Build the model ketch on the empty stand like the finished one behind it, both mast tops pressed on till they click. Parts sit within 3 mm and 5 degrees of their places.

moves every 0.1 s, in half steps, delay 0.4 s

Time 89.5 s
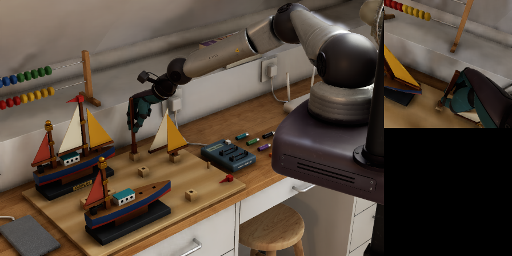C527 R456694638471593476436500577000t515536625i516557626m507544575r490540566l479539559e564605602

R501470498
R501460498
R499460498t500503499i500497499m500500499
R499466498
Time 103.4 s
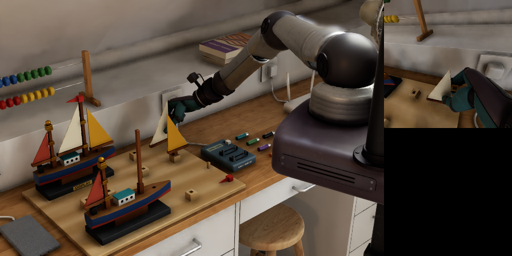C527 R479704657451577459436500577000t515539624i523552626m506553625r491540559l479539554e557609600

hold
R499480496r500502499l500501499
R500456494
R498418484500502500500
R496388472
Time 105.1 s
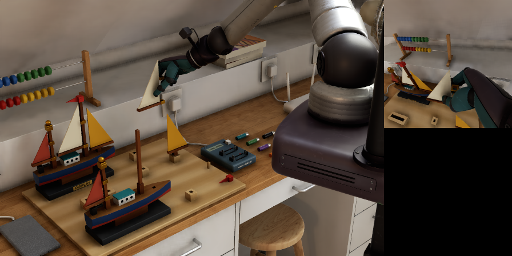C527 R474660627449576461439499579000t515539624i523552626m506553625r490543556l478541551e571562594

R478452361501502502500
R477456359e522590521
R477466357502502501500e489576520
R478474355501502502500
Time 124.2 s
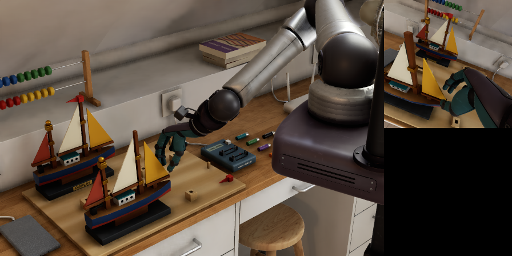C527 R485690577470594482439495579021t515529625i524565625m506565625r490540566l478540559e584596603

hold
Ri500501500
Rt500495501i499506502m500496498
Rt500483502i498519503m499485486
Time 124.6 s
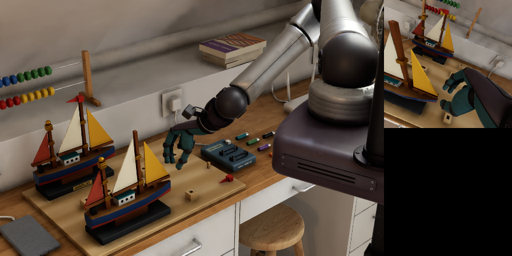C527 R489690579472594483438496578021t515529625i524565625m506565625r490540566l479539560e587593602

Rt500470501i495531501m499477466
Rt500466498i495533497m500482459
Rt501474496i494522495m501493468
Ri495510497
Ri497505498m501500494
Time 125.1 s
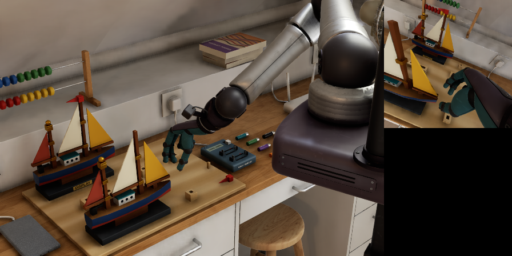C527 R489690580472594483438496578032t515519626i523577628m505555617r490540566l479539560e586593602

Rm500501495
Rt500506501i500494501
R509494502t500517502i500484502
R517490508i500484501
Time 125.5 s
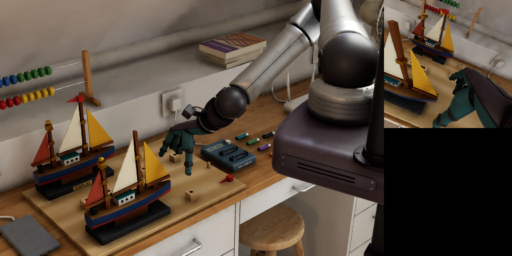C527 R489690580472594483438496578070t515489623i516604624m506543579r490540566l479539560e586593602

R527492515t499513500i499488500
R538498523502500499500t499510500i499489500
R543506527503500497500t500512500i500488500
R545510529504500493500t500512500i500488500
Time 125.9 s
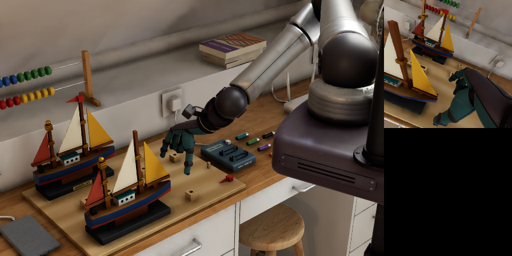C527 R489690580472594483438496578056t516498625i515594626m506544574r490540566l479539560e587593602

R544514529504498491500t500510500i500490500e525484493
R544514529506498490500t500508500i500495500e525486493
R544518529506498490500t500499500i500497500e523490494
R545518527506500492500t501505499i501491499m500500498r500500499l500501498e515488494
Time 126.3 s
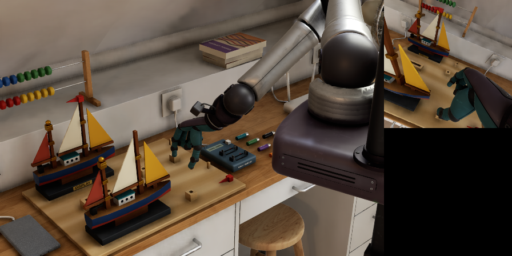C527 R495690584473595484438495578034t515512625i515579626m506544574r490540566l479539560e592590601

R543518527506500492500t500501500i500497500m501500500r499500500l500500499e513488494
R542520525506500492500t500508499i500493499m500500499r500500499l500500499e511492495
R543520527506498490500t500501500i500503500m500500501r500500501l500500501e513492494
R543522527506498490500i500503500
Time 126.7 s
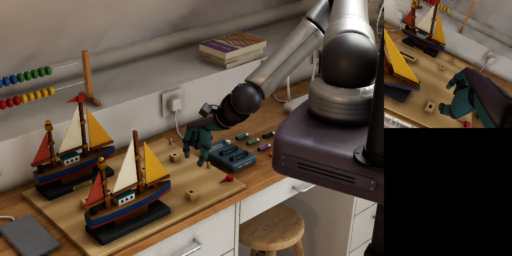C527 R502693589478597486437497578023t515519625i515573626m506543574r490540566l479539560e596588600

R543522527506498490500m500500501
R541522526506500490500
R541524526506500490500t500499500
R541524526506500490500
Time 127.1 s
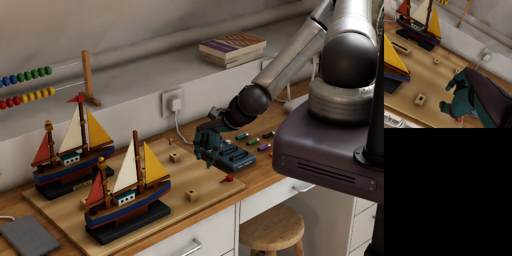C527 R509696593483598489436497577016t515524624i515568625m506543573r490540566l479539559e598586599

R541526526506498490500
R541526526506498490500
R538528525e520514497
R538530523
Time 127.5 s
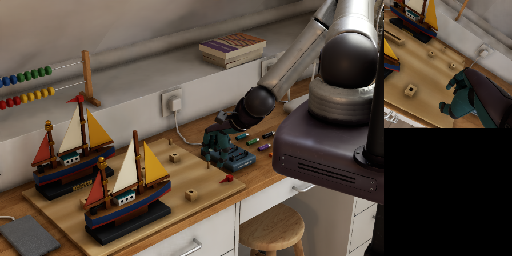C527 R516700598488599492436498577019t515523624i515571625m506543574r490540566l479539560e600585599

R533532520
R528532517
R517524510
R509514504
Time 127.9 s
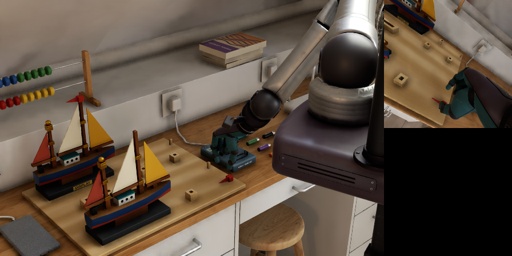C527 R522705603493600494435500576019t515522624i515571625m506543574r490540566l479539560e601586598

hold
hold
hold
R499504498
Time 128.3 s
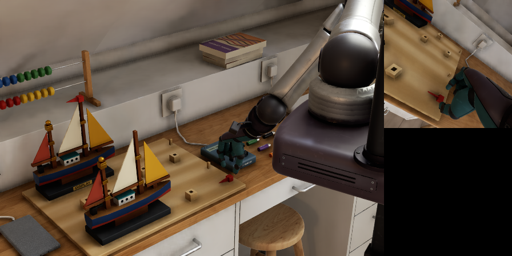C527 R526710606493600494435500576019t515522624i515571625m506543574r490540566l479539560e605590598

R499512498t500505500i500496500
R499524498
R499534498t500501500i500498500
R499534498t500501500i500498500m500500499r500500499l500500499
R499528498t500499500i499500500m500500501r499500500l501500500
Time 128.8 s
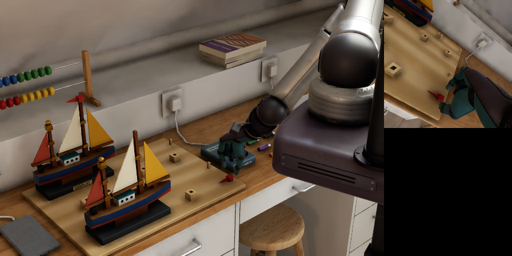C527 R527710606493600495435500576019t515522624i515571625m506543574r490540566l479539560e606591598

Rt500502500i500498500m500500499r500500499l500500499
Rm500500499r500500499l500500499
Rt500502500m500500498r500500498
R501500498i500498500m500500501r500500501l501500500
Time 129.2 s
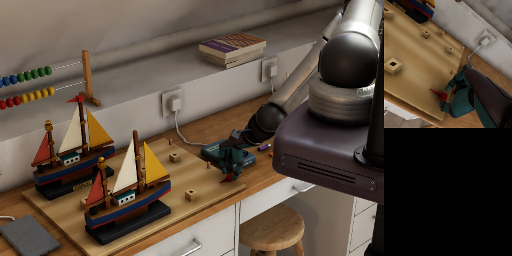C527 R526715606493600495435500576015t515526624i515568625m506543574r490540566l479539559e605596598

Rt500501500m500501500r500501500
Rt500504500i500495500m500500502r500500502l500500501
Rr500500501
Rt499504500i500495500
Rt499504500i500495500
Rt500504500i501495500
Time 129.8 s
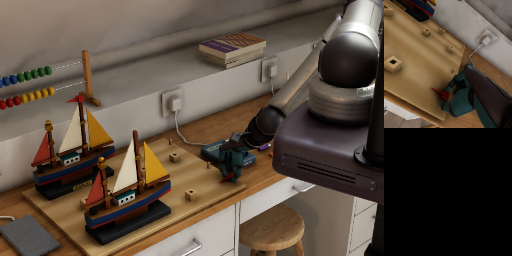C527 R526717605493600495435500576011t515528624i516566625m507543573r490540565l479539559e605598598

Rt500501499i500498499
R499498498i500498499m500500498r500500499l501500499
R499488498r500500498
R499478498t500502500l501500498
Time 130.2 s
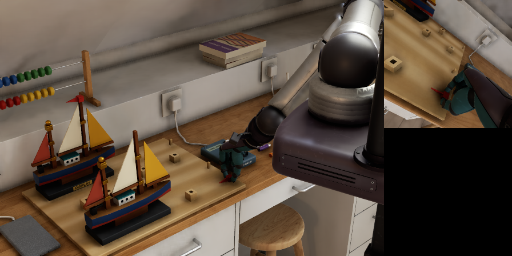C527 R526717605493600495435500576005t515532624i515561626m507543574r490540566l478539559e605598598

R500468500m500500498r500500498
R501468498e503470497
R501476498e501478498
R501486498e501492498
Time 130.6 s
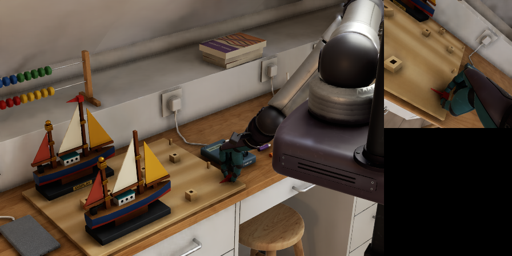C527 R526717605493600495435500576005t515531624i516560625m507543573r490540565l479539559e605597598

Re502494499
hold
hold
R492482492
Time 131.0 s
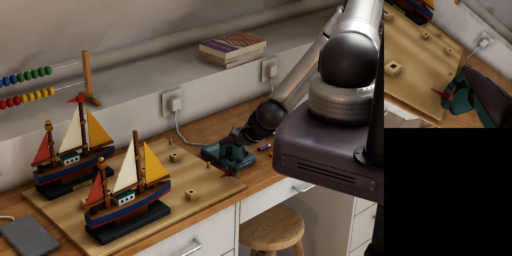C527 R526712606493600495435500576005t515531625i516560626m507543571r490540564l479539557e605593598

R481462485
R460432470499502498500e455440504
R442412456e437424503
R426398442501502498500e419408502
R418392436501502498500e407404495
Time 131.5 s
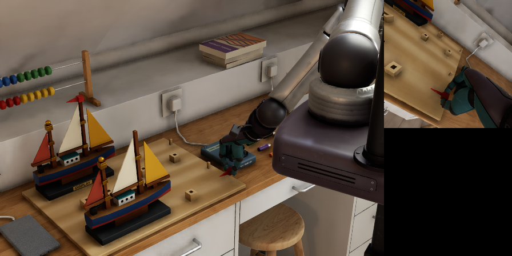C527 R526711605493600495435500576005t515531625i516560626m507543571r490540564l479539557e605592598

R415392433e401402486
R413392433499502498500e400402476
R412394431499502498500e402402467
R410396432499502498500e405406458
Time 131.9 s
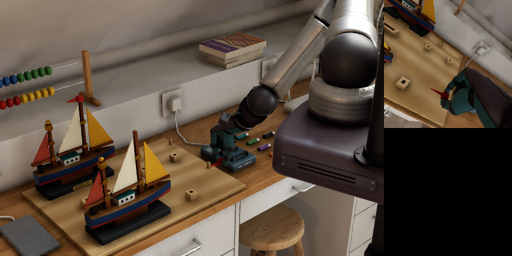C527 R518699600494600495436500577005t515531625i516560626m507543571r490540564l479539557e597581598

R410398430501502498500t501502499e407410451
R408400430e413416443
R407402428499502498500e419424440
R405406427499502498500e425434440
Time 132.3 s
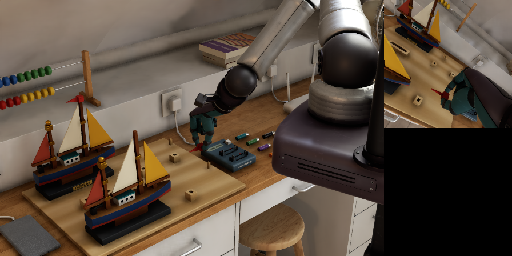C527 R504681589495600495437501578005t515531625i516560626m507543571r490540564l479539557e581565596

R402410426499502498500e427448446
R402418426e428464452
R410440430e430484464
R423464439e433502475
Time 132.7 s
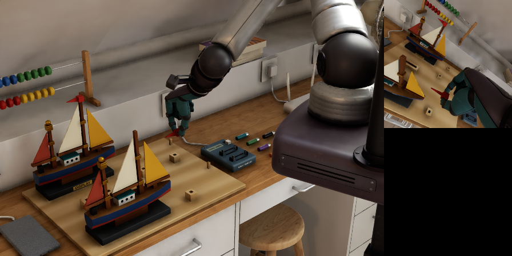C527 R489665579496600496438501578005t515531624i516560626m507543571r490540564l479539557e567551587

R446494457
R468512474
R487518489
hold
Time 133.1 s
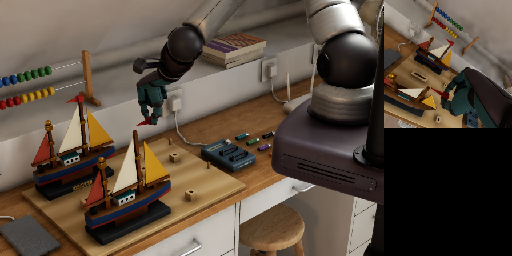C527 R473652567497600496439501579005t515531624i516560626m507543571r490540564l479539557e555543579

R502504499
hold
hold
hold
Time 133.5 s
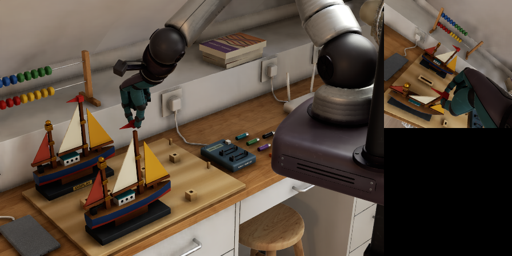C527 R465652561497600496439502579005t515531624i516560626m507543571r490540564l479539557e547546578

R504502501500498500500
R504506501
R505510503502496499500
R502510501
R502508501
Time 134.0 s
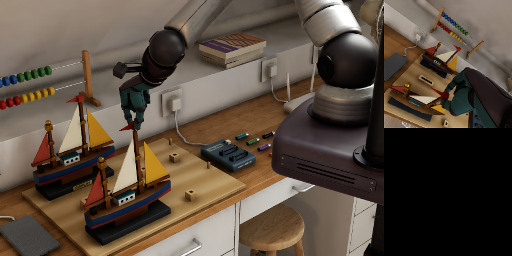C527 R465653561497600496439502579005t515531624i516560626m507543571r490540564l479539557e547546578

R502508499500500500500
hold
hold
hold
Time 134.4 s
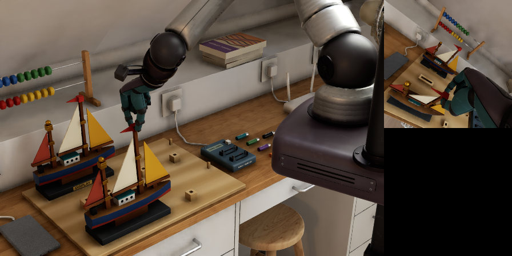C527 R466654561497600496437501578005t515531624i516560626m507543571r490540564l479539557e547547578

hold
R507502502499502502500t500504499i501497499
R510504506498502507500t500509498i501492497m500500499r500501499l500500499
R512508507496502507500t501514496i502487495m500500497r500500497l500500498
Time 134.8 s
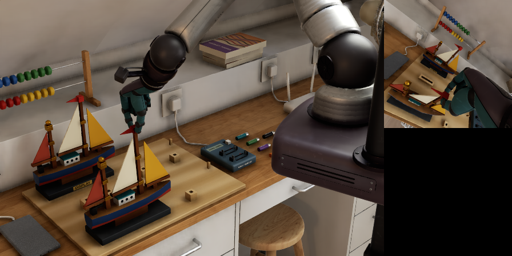C527 R466655561497600496437501578005t515531624i516560626m507543571r490540564l479539557e546548579

R510508507496502507500t501515495i502486495
R507508504m500500497r500500497l501501498
R505508503m500500497r500500497l501501498
R504506501501500502500m500500497l500501498
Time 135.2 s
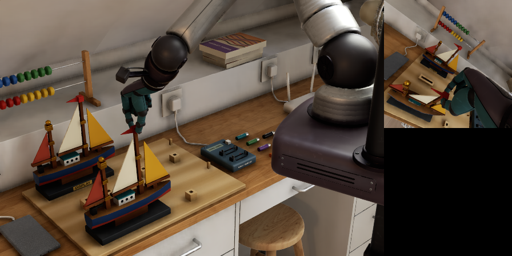C527 R466656562496600495438501578004t515532624i516559625m507543571r490541563l479539557e546548579

R504506499m500500497r500501497l500500498
hold
Rm500501498l500501498
R502504499
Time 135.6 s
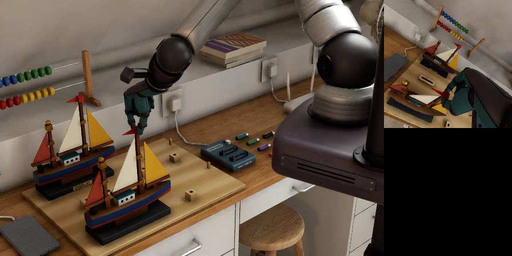C527 R467657563493600494438500579003t515533624i516559625m507544567r490540559l479540554e548549580

Rm500501498r499501499
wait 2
R501502498499500498500t503523491i505476489m500500501r500501500
R499500496501500498500t505536482i508465480
R496500493503500495500t505537481i508464479
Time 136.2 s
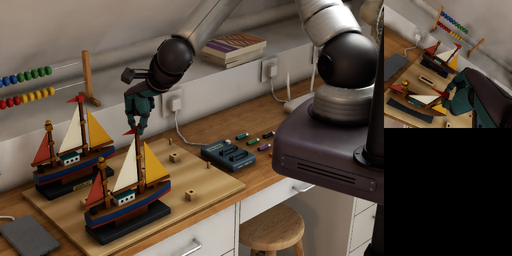C527 R467657563492600494438500579003t515534623i516559625m507545563r490542557l478541551e548549581

R494498493t504529487i506472486m500500499
R496498493503500497500t501510497i502490497
Rt500498500i500501500m500500499
Rt500496500i499503500
Rt500496500i499504500m500500501
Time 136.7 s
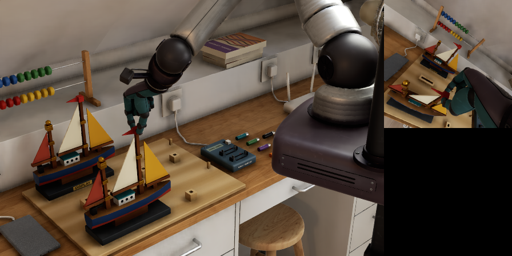C527 R466657562493600495438500579002t515534623i516558625m507545564r490543557l478541551e547549580

hold
Ri500503500m500500502r500499501l500500501
Ri500502500m500499505r500498504
R502496499t500499501i500502500m499500505r500499504l500498505
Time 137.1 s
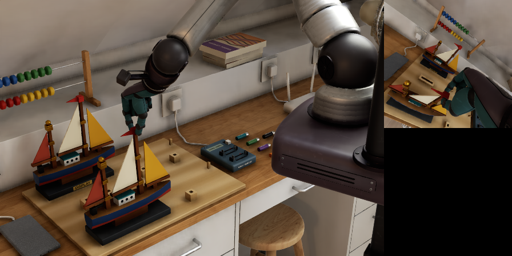C527 R466657562495600496438500579006t515532624i516560625m507545563r490543557l478541551e545549579

R502488499t500498501i500502500m499500505r500499503l500499503
R502478499502500499500m499501504r500499505l501497504
R501472498507496496500m500500502r500499505l501498503
R500470494513494494500m500500502l501499503
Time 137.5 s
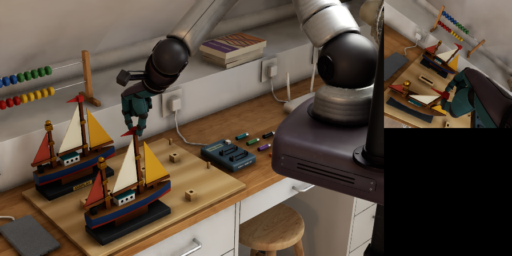C527 R466657562495600496438500579010t515529623i515564625m507545565r490542558l478541552e545549579

R498478494513494494500m500500502e490490486
Rm500500502r500500501
Rm500500502l500501501
Rt500505500i500495500m500499502
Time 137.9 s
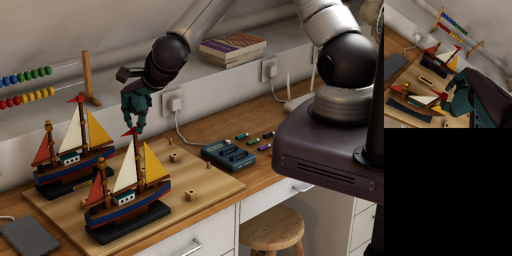C527 R466655562495600497438500579013t515528624i515566625m506545570r490540563l478539556e546547578

Ri500491500
Rt500505500i500496500
Rt500505500i500495500
Rt501504499i501497499
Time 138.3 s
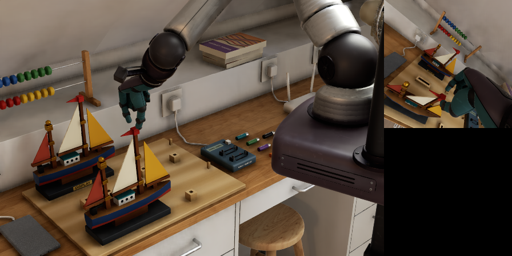C527 R465652561498600503436497577013t515527624i515566625m506544572r490540566l479539559e545545576

Rt502516494i503484494m500500498r500501498l500500499
Rt501507498i501494498m500501500r500501500l501500500
Rt502518493i503484493m500500498r500500498l500500498
Rt502520491i503482491m500500497r500500497l501500497
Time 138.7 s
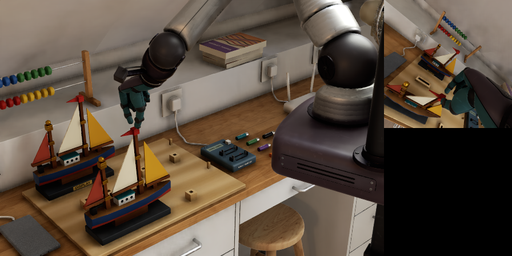C527 R465652561498600503436497577004t515533625i516560625m506543574r490540566l479539559e545545576

Rt501511496i501489496
Rt499494502i497506502m500500502r500500502l500500502
Rt500496501i499504501m500500501r500500501l500500501
Rt500493502i499507502m500500502r500500502l500500503
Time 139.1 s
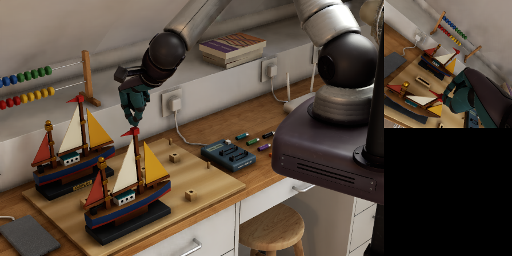C527 R465652561498600503436497577000t516541622i518552623m506544573r490541565l479539559e545545576

Rm500500502r500500502
Rt500497501
hold
hold
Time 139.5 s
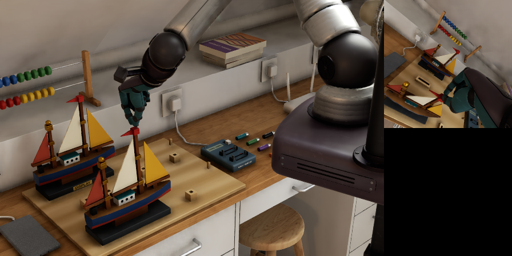C527 R465652561498600503436497577000t515539623i517555624m506543572r490540564l479539558e545545576

R504504499
R506508498
R506510498
R504508501t500501500
R502506499
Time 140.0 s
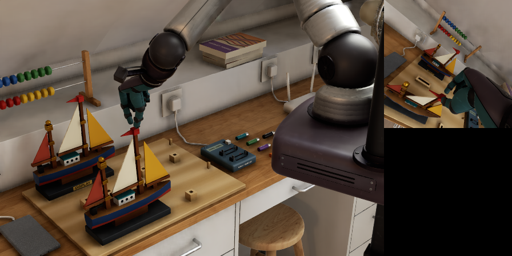C527 R465652561498600503436497577001t515535624i516559625m506543574r490540566l479539559e545545576

R502502499
hold
Rt500502499i500498499r500500499
Rt501505499i501495499m500500497r500500497l500500498
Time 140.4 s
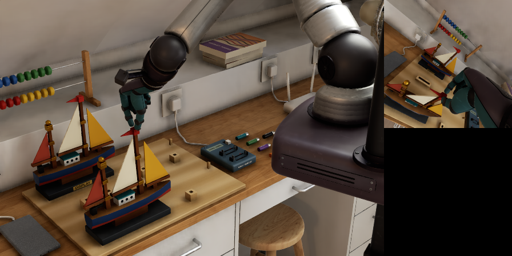C527 R466653561498600503436497577001t515536624i516559625m506543574r490540566l479539559e544546577

hold
R504500501m500500497r500500497l501500497
R507500504t500502499i500497499m500500497r500500497
R508500506i500497499m500500497r500500497l501500498
R508502506m500500497l500500498
R507504504t500502500m500500497r500501498
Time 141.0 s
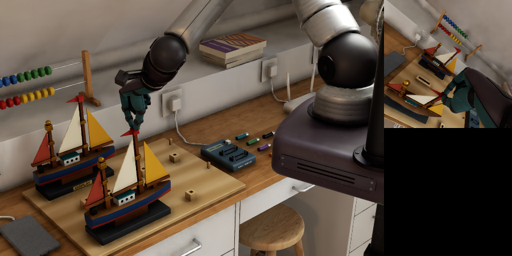C527 R466654561498600503436497577000t516539623i517556625m506544572r490540564l479539558e544546577

R507506502l500501498
R504508501
R504512501r499501499
hold
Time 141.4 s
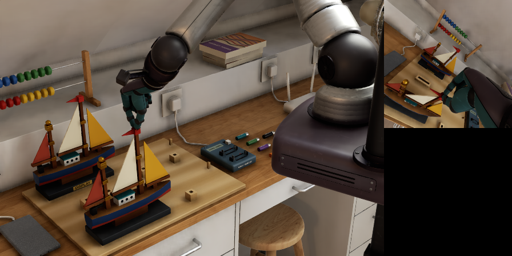C527 R466654562498600503436497577000t515540623i516555624m506544569r490540561l479539555e545546577

hold
hold
R501502498
R499496496
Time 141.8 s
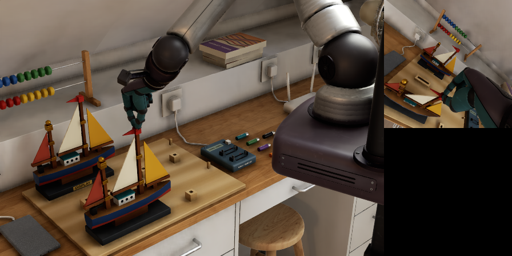C527 R467654562498600503436496577000t515540623i516555625m506544567r490541559l479540554e545546577

R496488495492502500500
R496482495486502502500
R497482497487502504500t500498500i500502500m500500501r500500501l500500501
Rt500492501i499508501m500499503r500500503l500500503
Rt500488501i499512501m500498505r500500504l500499503
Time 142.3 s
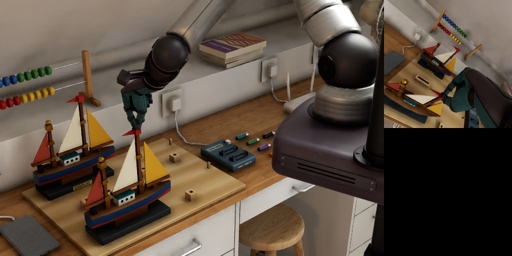C527 R467654562498600502436497577000t515540623i516555625m506544567r490541559l479540554e545546577

Rt500489501
Ri499506500m500500502r500500502l500500502
Rm500501502r500500502l500500502
Rr500500502
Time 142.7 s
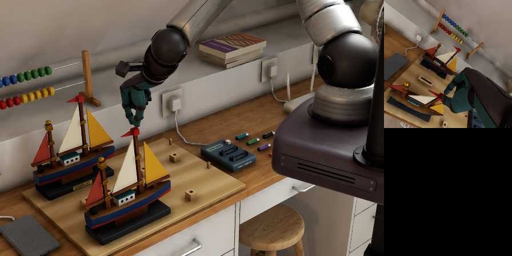C527 R466652561497600496437501578000t515536624i516558625m506543569r490541561l478540555e548545577

Rm500501502
Rr500499501l501500501
Rr500499501
hold
Rl500499501
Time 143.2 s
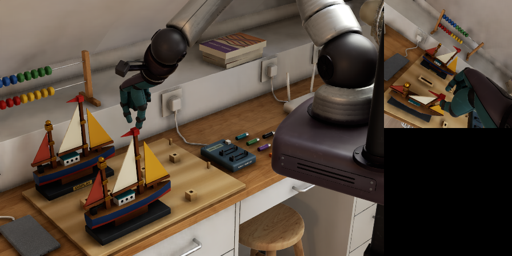C527 R466652561496600496437501578012t515527625i515566625m507543573r490541565l478540558e548545577

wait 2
R504508499501498502500
R504518499
R504526499501496502500
R502528499
hold
R504510499
hold
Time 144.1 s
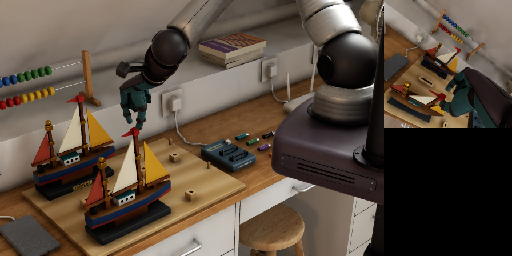C527 R466653561496600496436500577012t515527625i515566625m507543574r490540566l478539560e548546578

Rt500506500i500497501
hold
Ri500495500
Rt500505500i501493500
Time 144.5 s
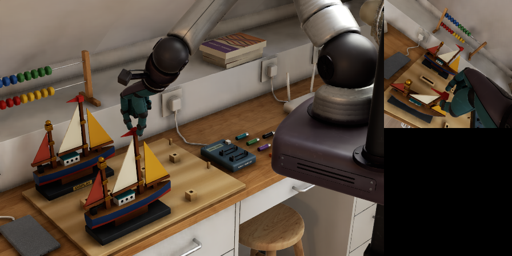C527 R466656561496600496435500576012t515527625i515566625m507543574r490540566l478539560e546548579

Rt500505500i501493500
Rt499501499i500498499
Rt500506498i501494498m500500499r500500499l501501499
Rt500509496i501491496m500500497r500500497l501500497
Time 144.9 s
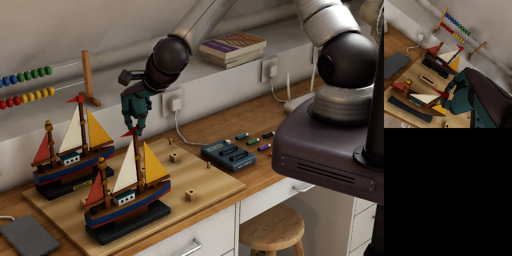C527 R466657561496600496435500576006t515532625i515564626m507543574r490540566l478539560e546548579

Rt501509497i501492497
R502496499t501510497i501491497m500500497r500500497l501500497
R502492499m500500497r500500497l501501497
Rm500500497
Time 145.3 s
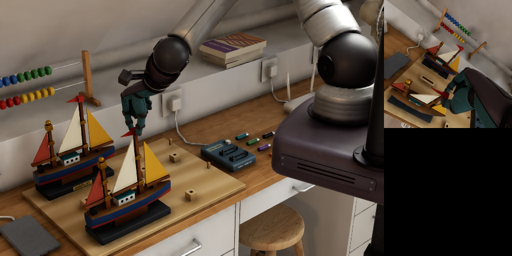C527 R466656561496600496435500576004t515533625i515561626m507543574r490540566l478539560e546548579

Rt501509498m500500497r500500497l500500498
Rm500500497r500501497l500500498
hold
Rm500500497r500501497l500501498
